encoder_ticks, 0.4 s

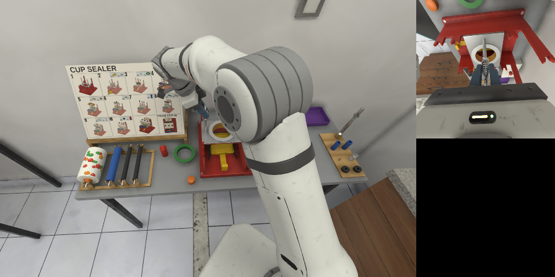R joints -67 38 80 -25 76 -54, 371 492 235, 29 -35 -89, 77 64 0, 16. Torso joints 463. Base. Head 36 53. Camera -17 194 736, 48 35 -80, 59 -81 0
1290,2479,2962,1767,2912,1431,16,463,0,0,2048,2461,2656

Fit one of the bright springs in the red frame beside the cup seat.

1291,2528,2994,1756,2836,1466,8,463,0,0,2048,2460,2656
